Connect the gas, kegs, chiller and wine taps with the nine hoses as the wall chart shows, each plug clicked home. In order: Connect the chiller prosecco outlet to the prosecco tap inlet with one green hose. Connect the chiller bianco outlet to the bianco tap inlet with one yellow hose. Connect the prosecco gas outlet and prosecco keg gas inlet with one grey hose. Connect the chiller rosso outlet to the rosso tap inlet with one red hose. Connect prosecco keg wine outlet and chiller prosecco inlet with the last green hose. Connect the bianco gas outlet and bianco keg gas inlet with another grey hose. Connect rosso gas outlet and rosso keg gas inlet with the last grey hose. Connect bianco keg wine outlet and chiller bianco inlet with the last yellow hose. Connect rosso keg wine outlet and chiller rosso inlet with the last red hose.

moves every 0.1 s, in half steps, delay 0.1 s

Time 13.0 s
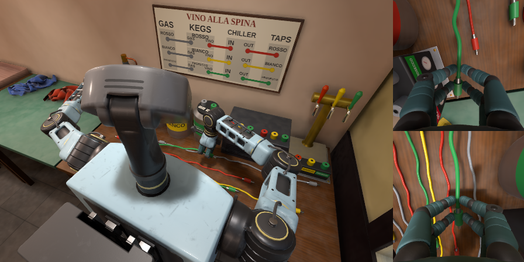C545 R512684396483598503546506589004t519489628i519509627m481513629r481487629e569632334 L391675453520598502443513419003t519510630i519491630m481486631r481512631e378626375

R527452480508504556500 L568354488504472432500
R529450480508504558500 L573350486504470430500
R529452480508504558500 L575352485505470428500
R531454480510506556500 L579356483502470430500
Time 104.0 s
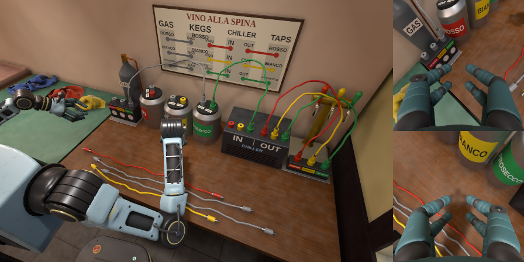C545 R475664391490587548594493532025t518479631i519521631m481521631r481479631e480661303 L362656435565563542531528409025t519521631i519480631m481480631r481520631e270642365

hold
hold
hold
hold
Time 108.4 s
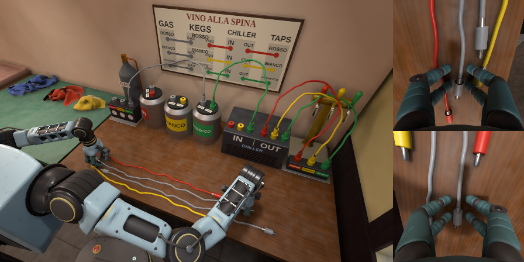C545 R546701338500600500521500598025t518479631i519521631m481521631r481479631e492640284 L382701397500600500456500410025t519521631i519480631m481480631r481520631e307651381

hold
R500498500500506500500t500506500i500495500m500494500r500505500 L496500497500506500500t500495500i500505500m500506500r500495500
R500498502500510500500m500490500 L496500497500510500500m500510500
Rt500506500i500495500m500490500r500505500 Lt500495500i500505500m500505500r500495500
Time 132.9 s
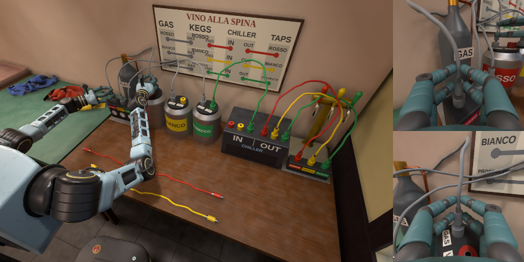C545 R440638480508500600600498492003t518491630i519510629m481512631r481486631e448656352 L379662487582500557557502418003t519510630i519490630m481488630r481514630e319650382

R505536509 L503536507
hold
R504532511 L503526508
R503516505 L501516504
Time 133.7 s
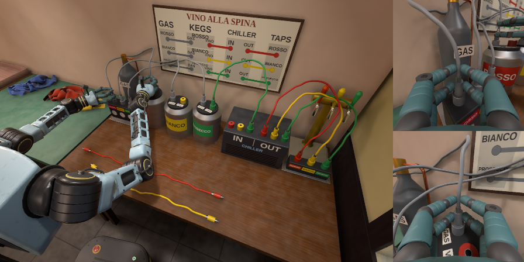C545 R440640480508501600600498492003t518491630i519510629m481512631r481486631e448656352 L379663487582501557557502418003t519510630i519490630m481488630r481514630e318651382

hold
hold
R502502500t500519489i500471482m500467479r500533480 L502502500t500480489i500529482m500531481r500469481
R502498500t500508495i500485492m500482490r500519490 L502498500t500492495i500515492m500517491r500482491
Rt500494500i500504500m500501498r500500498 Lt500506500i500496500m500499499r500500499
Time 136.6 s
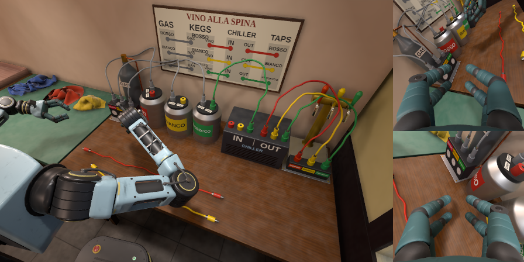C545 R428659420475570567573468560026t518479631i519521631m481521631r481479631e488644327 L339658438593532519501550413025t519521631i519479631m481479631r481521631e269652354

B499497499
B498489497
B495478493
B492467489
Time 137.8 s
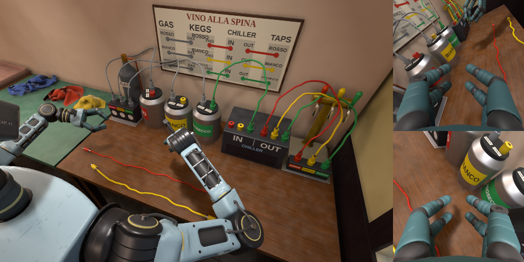C545 R488659388483570570580468551026t518479631i519521631m481521631r481479631e539644286 L401658417594532508490550414025t519521631i519479631m481479631r481521631e325652340

B488450483
B489458485
B491467489
R494498499 B495478493
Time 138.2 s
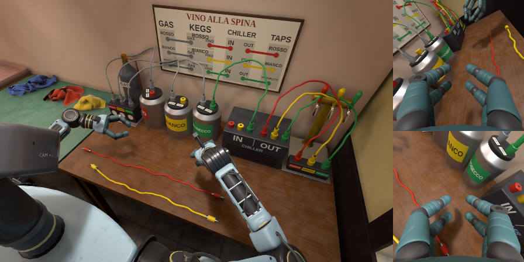C545 R512659373486570571582468547026t518479631i519521631m481521631r481479631e556644270 L427658406595532503486550414025t519521631i519479631m481479631r481521631e345652334

B498489497
hold
hold
hold
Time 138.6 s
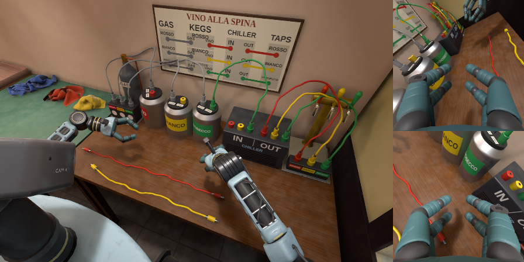C545 R516659370487570571583468547026t518479631i519521631m481521631r481479631e558644268 L431658404595532503486550414025t519521631i519479631m481479631r481521631e348652333

hold
hold
hold
hold
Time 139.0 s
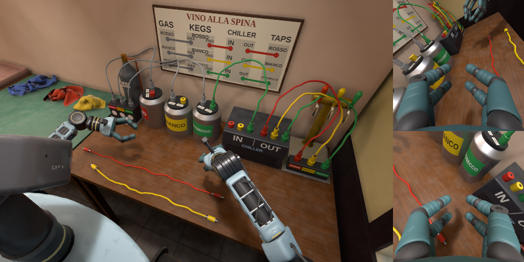C545 R515659370487570571583468547026t518479631i519521631m481521631r481479631e558644268 L431658404595532503486550414025t519521631i519479631m481479631r481521631e348651333

hold
R499504492496498497500 L491504495501500506500
R499510482492494497500 L481510489502502514500
R497522465483488491500 L460520482502504529500
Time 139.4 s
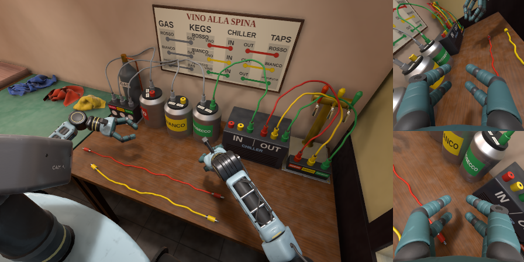C545 R515659370487571570582468547026t518479631i519521631m481521631r481479631e559644268 L430659403594534503485549414025t519521631i519479631m481479631r481521631e346651333

R493532450475482488500 L443530475502504543500
R491544436466476483500 L424542469502506557500
R491552426460472480500 L410550463502506567500
R490556420457470479500 L405554460503508573500
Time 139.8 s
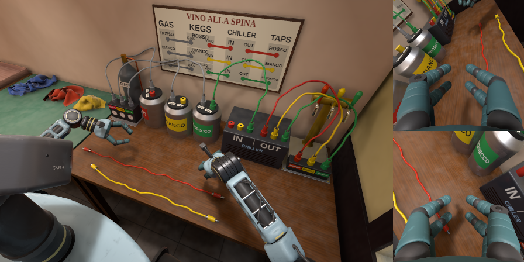C545 R514665361486581557574470560026t518479631i519521631m481521631r481479631e560642266 L420665400583556501471545416025t519521631i519479631m481479631r481521631e338641331

R490558418457470479500 L403554459503508575500
R490558416455468479500 L403556458503508575500
R488560417455468479500 L401558457503508575500
R488560417455468479500 L403558458503508575500
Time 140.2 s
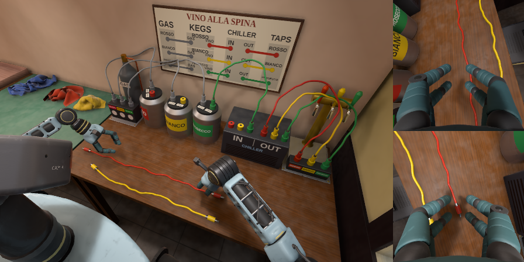C545 R512675347489594533558479578026t518479631i519521631m481521631r481479631e560641267 L403675393552585500451530418025t519521631i519479631m481479631r481521631e331628329

R488560419457470479500 L405558460501508573500
R490560430460474480500 L416558463503508565500
R493558440468478483500 L432556470502506555500
R494548459477484489500 L453546477502504539500
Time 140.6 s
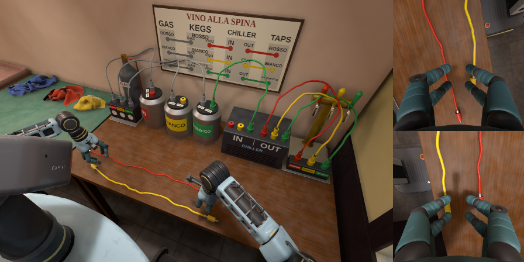C545 R510686334496600509542494590026t518479631i519521631m481521631r481479631e558643269 L387686387515599500439509421025t519521631i519479631m481479631r481521631e330622329

R496536473485490494500 L472534486500502524500
R498520486 L485520490
hold
R501502496 L499502496
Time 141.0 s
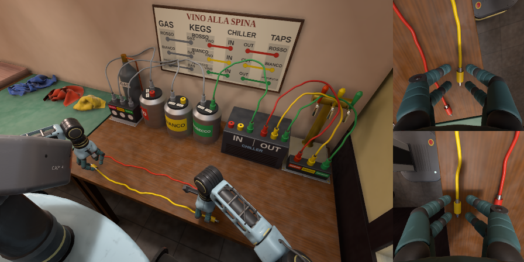C545 R510691330500600500537500593026t518479631i519521631m481521631r481479631e557645270 L382692385501600500438500422025t519521631i519479631m481479631r481521631e330624329

hold
hold
R500500498
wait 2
R500502498 L500500500
hold
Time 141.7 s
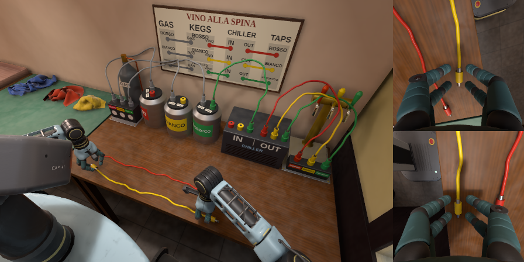C545 R510692330500600500537500593026t518479631i519521631m481521631r481479631e557645270 L382692385501600500438500422025t519521631i519479631m481479631r481521631e330624329

hold
hold
R500508498500496500500 L503508496500496502500
R500518498500492500500 L505516497500492502500
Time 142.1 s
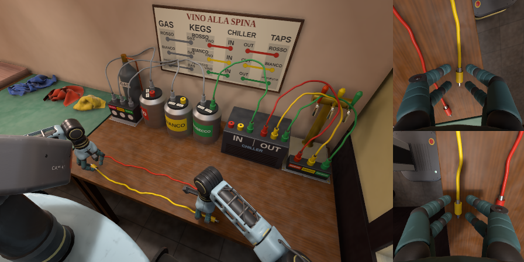C545 R510692330500600500537500593026t518479631i519521631m481521631r481479631e557645270 L382692385500600500438500421025t519521631i519479631m481479631r481521631e331625329

R500530498500490500500 L505530497502488502500
R501540496502490500500 L505540497502490500500
R501540496 L503540496
R501532496 L501532496500496500500
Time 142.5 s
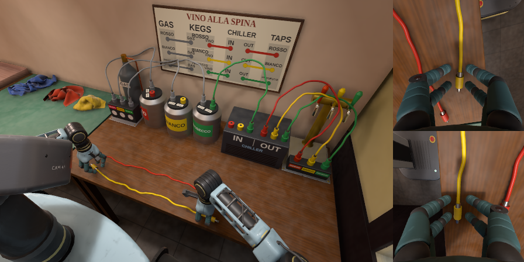C545 R510698330500600500532500595026t518479631i519521631m481521631r481479631e557646269 L382698385500600500443500418025t519521631i519479631m481479631r481521631e332629329

R500520498 L501520496
hold
hold
R500500498
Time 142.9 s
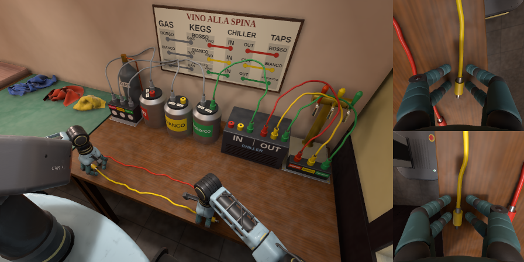C545 R510701329500600500531500595026t518480631i519521631m481521631r481479631e556647268 L382701385500600500443499417025t519520631i519479631m481479631r481521631e332631329

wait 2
R500500498500504500500t500505500i500490500m500490500r500510500 L500500500502506500500t500494500i500510500m500510500r500494500
R502500498498508500500 L500500500502510498500
R502500500498508500500t500506500i500495500m500495500r500505500 L500500500502510498500i500505500m500505500
Rt500506500i500495500 Lt500494500i500505500m500505500r500494500
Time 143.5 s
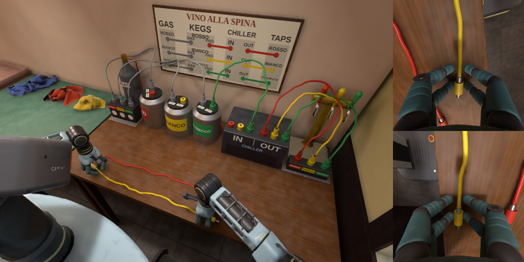C545 R510701329500600500534500594013t518484631i519513631m481515632r481485632e556647268 L382701385500600500440500420013t519516631i519487631m481486631r481517631e332630329

R500500500t500501500i500499500m500498499r500503499 Lt500495498i500507497m500507497r500492497
Rt500508496i500485494m500484493r500517493 Lt500487494i500520490m500522490r500478490
R500496498t500517491i500473485m500470485r500531484 L500496498t500479489i500532481m500534480r500465480
R500488498t500520489i500469481m500466480r500535480 L498488498500500500500t500482491i500526485m500530483r500469483
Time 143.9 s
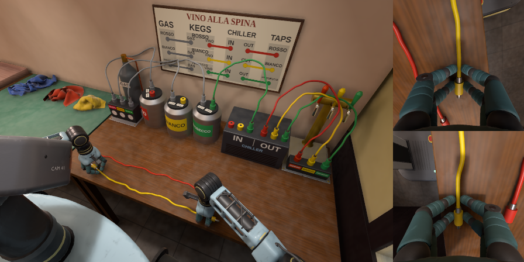C545 R510701330500600499535501594004t518489630i519509630m481513631r481486631e556647269 L383701385500600500439500420004t519511630i519491629m481488631r481514631e332630329

R500468498t500518491i500473483m500468482r500533481 L498468498t500482491i500527484m500531482r500468482
R500450498 L501450496
R500438498 L501438496
R501438496 L500436498r500469483
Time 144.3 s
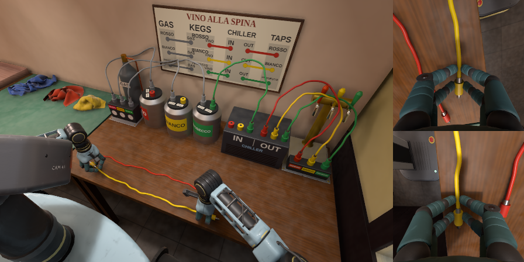C545 R510694330500600500535500594004t518489630i519509630m481513631r481486631e557646270 L383694385500600501440501420003t519511630i519491630m481488631r481514631e331626329

R501456496e506482511 L500454498
R500476498i500473484m500469482r500532482 L500474498
hold
Rt500517491i500474484
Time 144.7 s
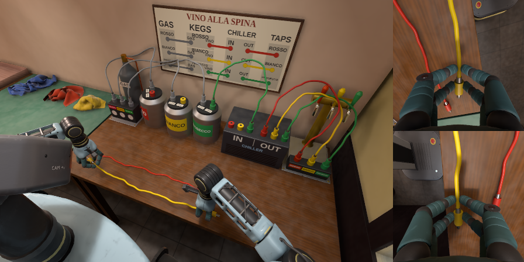C545 R510688330500600500535500594004t518489630i519508630m481513631r481486631e558643271 L382688385500600500439500420003t519511630i519491630m481488631r481514631e330623329

hold
hold
R506492503506504503500t500520489i500469480m500465478r500536477 L508488503499498494500t500479489i500531480m500535478r500465479
R512484512511506510500t500521488i500468478m500464477r500537476 L517476509496494485500t500478488i500532479m500536477r500464477
R526466528519512519500 L534454519494488471500
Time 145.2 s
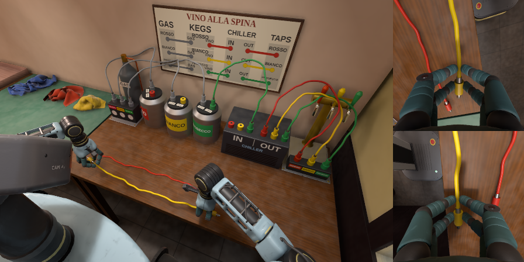C545 R511687330498600502536499593004t518489630i519508630m481512631r481486631e559643270 L384687386503600499440502420003t519511630i519492630m481488631r481514631e330623330

R536452542528516530500 L548432529492482458500
R548436556537522540500m500464476 L565410540488476444500i500532478m500536476
R557424565544526545500 L578396546486472433500
R562418572548528547500 L584388551486468427500
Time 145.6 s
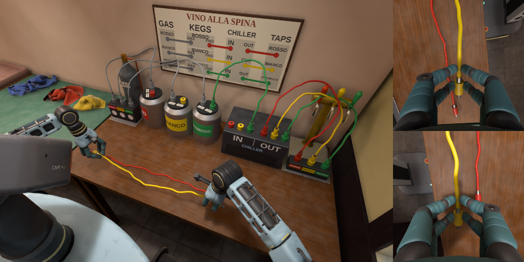C545 R517678340479596521548491587004t518489630i519508630m481512631r481486631e563637260 L394674392532595495453512412003t519511630i519492630m481488631r481514631e333627332

R564414574550530548500 L587386551487466425500
R560414575550534546500 L594388550488462428500
R555414579550540542500 L600392549492458432500
R549416582549548536500 L608398548495450437500
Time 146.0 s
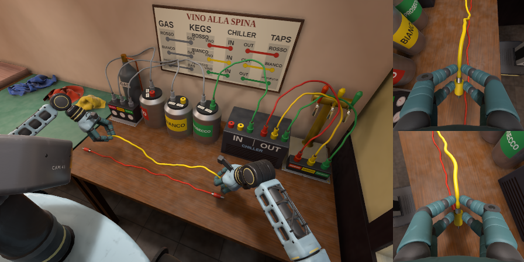C545 R527663353463578551567484573004t518489630i519508630m481512631r481486631e565632251 L410655401568574500479519404003t519511630i519492630m481488631r481514631e338635335

R542416585548556529500 L615402545498444443500
R536416586547560527500 L621404546500438445500e528530514
R532416588547562525500 L625404545501436450500
R530416587547564525500 L627404543501434450500
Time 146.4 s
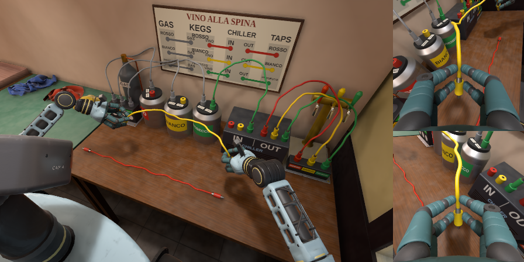C545 R534649369474555579589481542004t518489630i519508630m481512631r481486631e564634252 L430639410582551525518519403003t519511630i519492630m481488631r481514631e343640338

R529418589547564525500 L629406541501434450500
R527422589547564523500 L630410539503434450500e592544548
R527430589545564521500 L630414539507434453500e628558549
R527442589544564519500 L627426541510432457500
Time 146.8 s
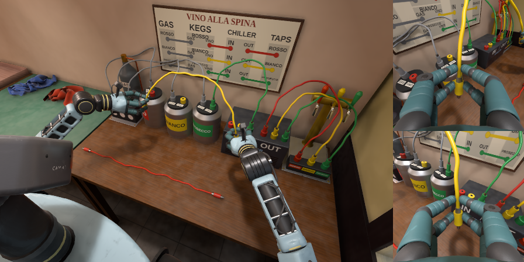C545 R540636384501531595599488503004t518489630i519508630m481512631r481486631e558646263 L452624418577530556557509418003t519511630i519492630m481488631r481514631e357646346

R528456585540560518500 L621440544511432463500
R523472576532550513500 L607462554510440471500
R518486567525538510500e423538582 L593482566511452479500
R514500559516526504500 L577506580510468487500
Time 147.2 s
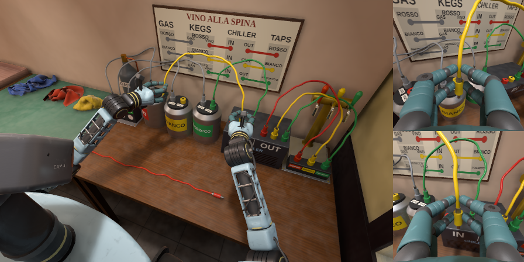C545 R546630398527514595596499473004t518489630i519508630m481512631r481486631e544657279 L470617429557514581582500442003t519511630i519492630m481488631r481514631e386653351

R513508552510514501500 L562526588509480493500e588486509
R513522550508506499500 L548542588509490495500e563482509
R513532550510502497500 L539548580509496495500e550484505
R513540546511502496500 L531550565511498496500e542490500
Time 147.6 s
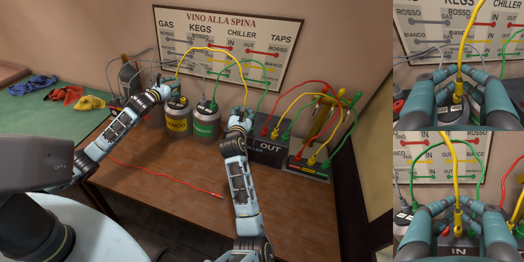C545 R549633407533508594594501467004t518489630i519508630m481512631r481486631e538658285 L479622444550509586586499450003t519511630i519492630m481488631r481514631e399651352

R512540542511502496500 L525544548511500496500
R508534531509500495500 L518536531510500497500
R503524523 L512526518
R501514510 L507514509
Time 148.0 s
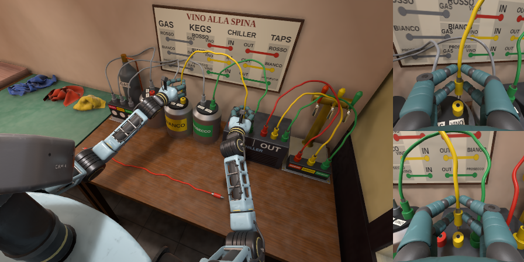C545 R551639414533503594594500467004t518489630i519508630m481512631r481486631e534660288 L483629452550503586586500450003t519511630i519492629m481488631r481514631e404650352

L504506503502500498500
hold
hold
hold
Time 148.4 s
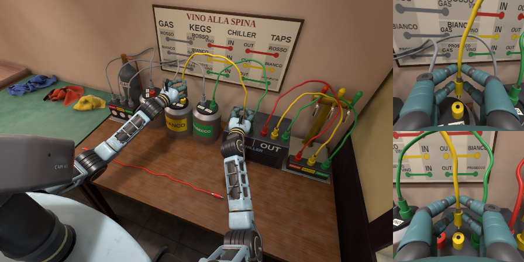C545 R551640414533502594594500467004t518489630i519508630m481512631r481486631e533660289 L483629452550502586586500450003t519511630i519492629m481488631r481514631e405650351

hold
hold
R498496498 L497498495
hold
L496498497
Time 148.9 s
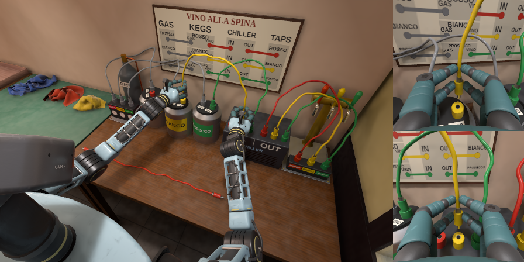C545 R551639415533502594594500467004t518489630i519508630m481512631r481486631e533660289 L483629452550502586586500450003t519511630i519492630m481488631r481514631e404651351

hold
hold
R498498498
hold
R496500497 L497498495
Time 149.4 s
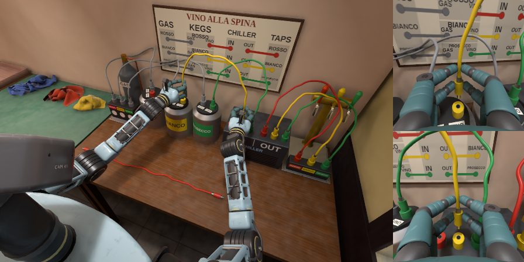C545 R551639414533502594594500467004t518489630i519508630m481512631r481486631e533660289 L483629452550502586586500450003t519511630i519492630m481488631r481514631e404651351

R497506495 L495504495
R497514493 L495512495
R497522493 L493520495
R497528493 L493526493
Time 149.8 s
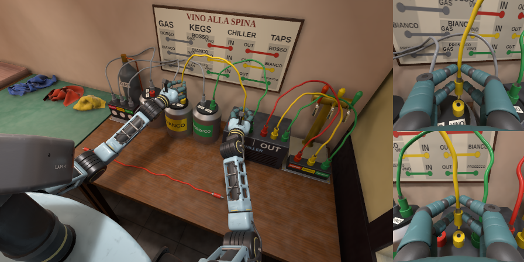C545 R550642414533502594594500467004t518489630i519508630m481512631r481486631e532661288 L483631452550502586586500450003t519511630i519492630m481488631r481514631e404652351

R497530495 L495528495
R499532496 L497530495
R500532498 L500530500
R500530500e490506501 L502532500
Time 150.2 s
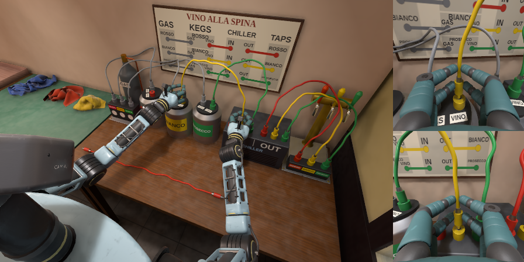C545 R550647414533502594594500467004t518489630i519508630m481512631r481486631e530663287 L482636451550502586586500450003t519511630i519492630m481488631r481514631e404654349

R501532504e490504503 L501532504r500463477
R503538507e487504504 L501538506
R503534508e487504504 L501534508
R503536508e490506503 L503536508
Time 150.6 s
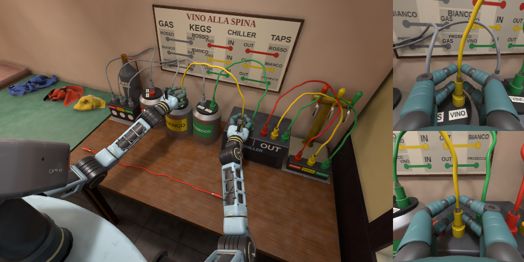C545 R550649413533500594594500467004t518489630i519508630m481512631r481486631e528663287 L482638451551500586586500449003t519511630i519492629m481488631r481514631e406654348

Re492506501
R503524508 L503526508
R502512502r500537476 L499512504
R500506500 L498504502
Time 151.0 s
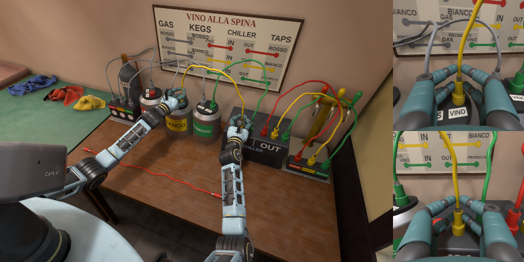C545 R550650414533501594594500467004t518489630i519508630m481512631r481486631e528664288 L482639451551500586586500449003t519511630i519492630m481488631r481514631e406654348

R500504500
L498504500
hold
hold
